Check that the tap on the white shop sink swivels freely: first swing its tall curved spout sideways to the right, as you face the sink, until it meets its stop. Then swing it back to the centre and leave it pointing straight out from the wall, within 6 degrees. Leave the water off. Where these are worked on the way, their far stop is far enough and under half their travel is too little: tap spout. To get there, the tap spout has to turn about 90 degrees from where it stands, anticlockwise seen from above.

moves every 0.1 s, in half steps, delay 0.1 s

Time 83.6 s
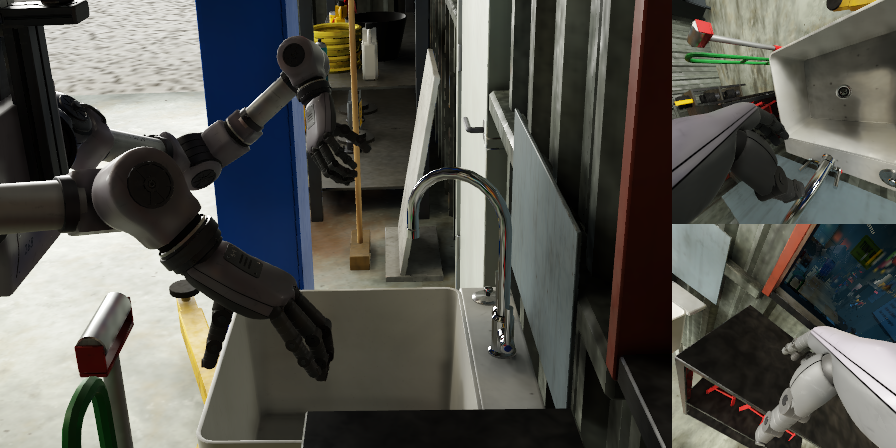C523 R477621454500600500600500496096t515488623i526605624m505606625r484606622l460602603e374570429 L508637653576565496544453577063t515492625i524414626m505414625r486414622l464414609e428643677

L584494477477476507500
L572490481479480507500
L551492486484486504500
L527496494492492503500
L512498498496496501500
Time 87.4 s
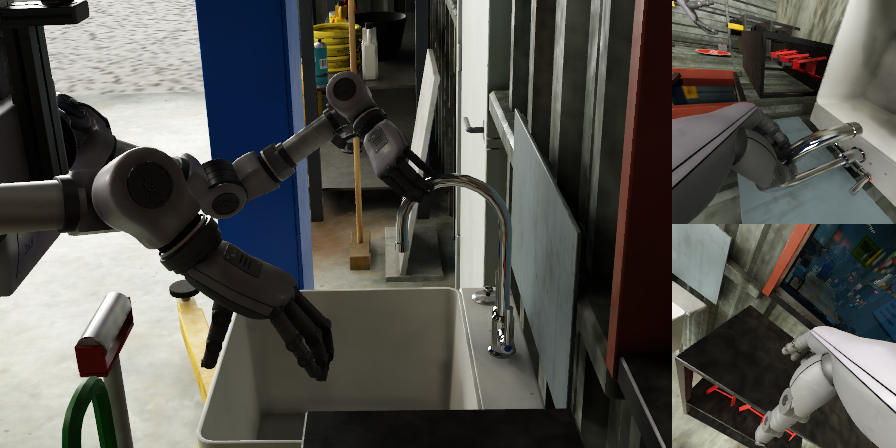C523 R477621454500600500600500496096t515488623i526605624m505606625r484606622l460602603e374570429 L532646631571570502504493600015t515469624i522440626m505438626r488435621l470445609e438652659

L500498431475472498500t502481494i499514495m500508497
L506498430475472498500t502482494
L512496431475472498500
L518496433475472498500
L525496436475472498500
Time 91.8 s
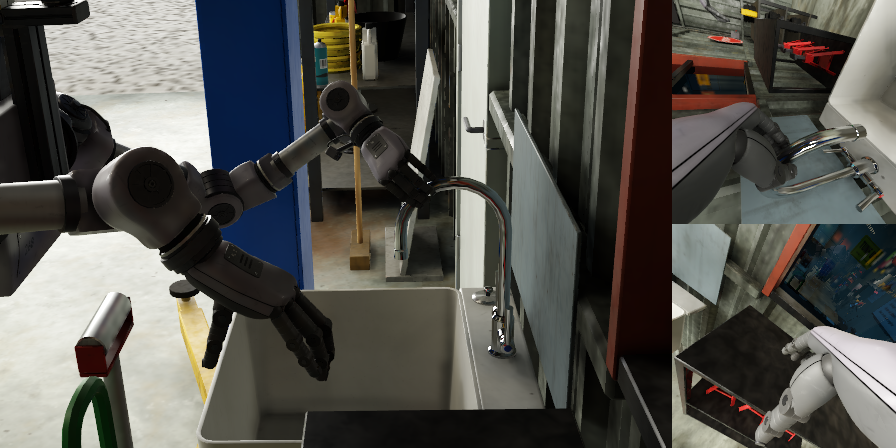C523 R478621454500600500600500496096t515488623i526605624m505606625r484606622l460602603e374570429 L532646628572570502500497600016t515470624i522441626m505439626r488437622l471446609e437654658

L490492503t500499499i500501499m500500499r500499500
L488490504t500500499i500500499m500499499r500497500l499497500
L482484503t501503499i501495499m500494499r499493500l499494500
L474476502t500507500i501489500m500490500r499490500l498488500
L464466501t500510500i501486500m500489500r499489500l496483500
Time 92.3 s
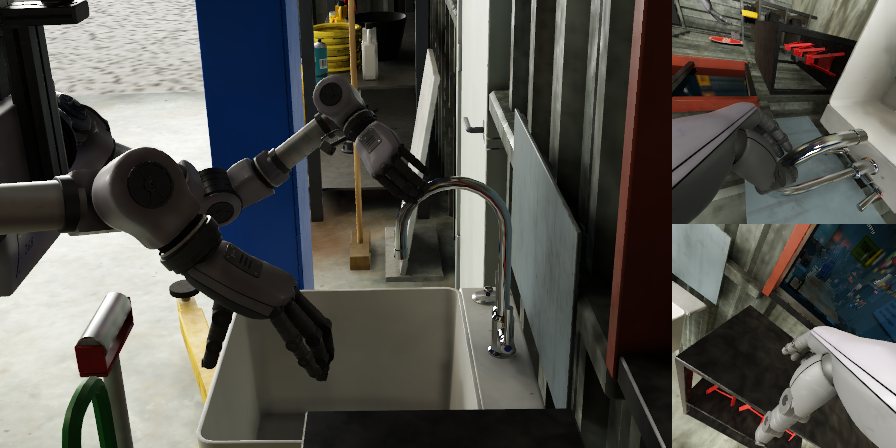C523 R477621454500600500600500496096t515488623i526605624m505606625r484606622l460602603e374570429 L528642628572570502500497600024t515474624i522436625m505434625r487432621l469441609e436653660

L456456501t500511501i501487501m500489501r499489500l497485501
L449450499t500511500i501489500m500489500r499489500l497486500
L447448500t500511500i501490500m500489500r499489500l497487500
L451452499t500510500i501491500m500490500r499490500l498491500
L457458498t500506500
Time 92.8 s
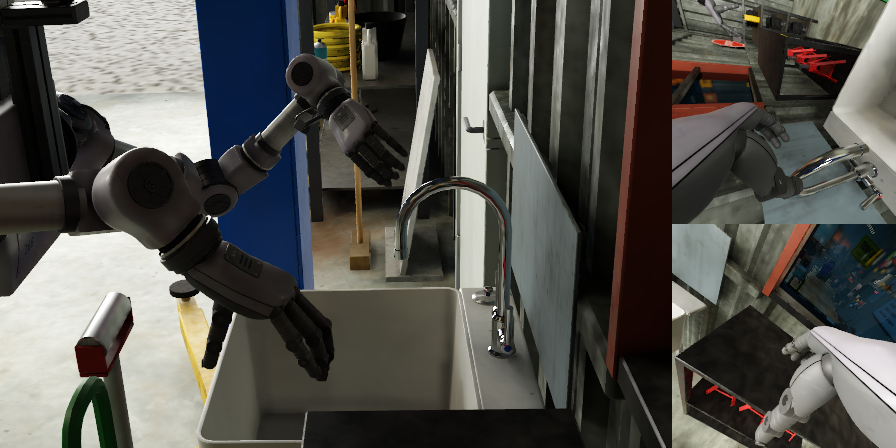C523 R477621454500600500600500496096t515488623i526605624m505606625r484606622l460602603e374570429 L517631628572570503500496600056t515489624i524418625m505418625r486416621l465419610e433651666

L464464499t500502500r500498500
L476476500r500501500l500499500
L486486500
L494494499l500498500
hold
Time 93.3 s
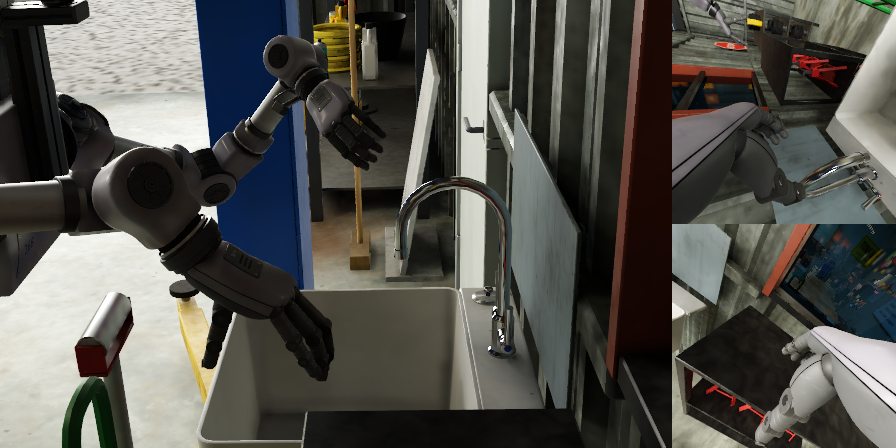C523 R478621454500600500600500496096t515488623i526605624m505606625r484606622l460602603e374570429 L509623628572570502500496600067t515494624i524413625m505412625r485411621l464413610e432647671

Ll500499500
hold
hold
hold
hold
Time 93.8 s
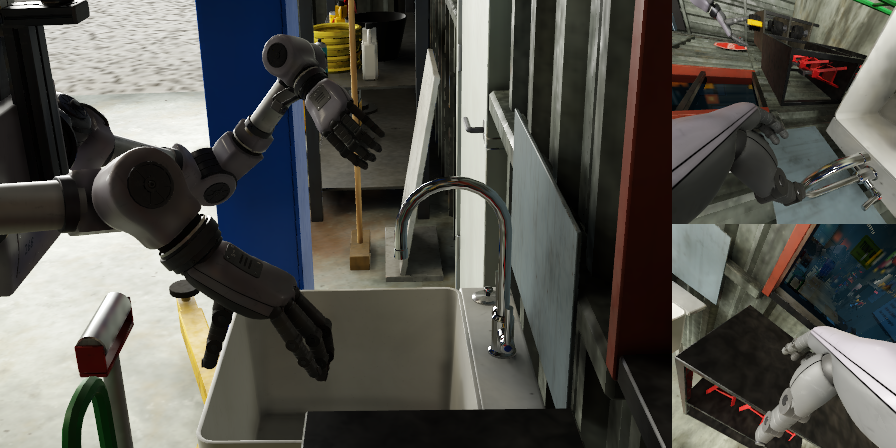C523 R477621454500600500600500496096t515488623i526605624m505606625r484606622l460602603e374570429 L508623628572570502500496600067t515494624i524413625m505412625r485411621l463412609e432647671

hold
hold
hold
hold
hold
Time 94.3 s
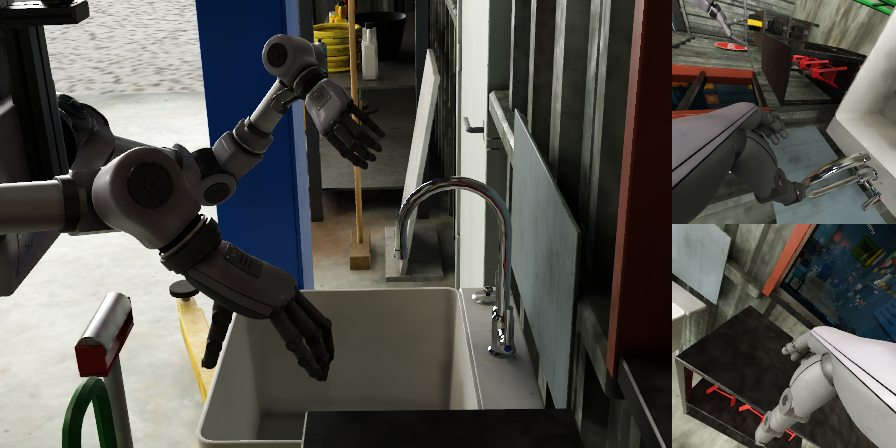C523 R477621454500600500600500496096t515488623i526605624m505606625r484606622l460602603e374570429 L508623628572570502500496600067t515494624i524413625m505412625r485411621l463412609e432647671

done
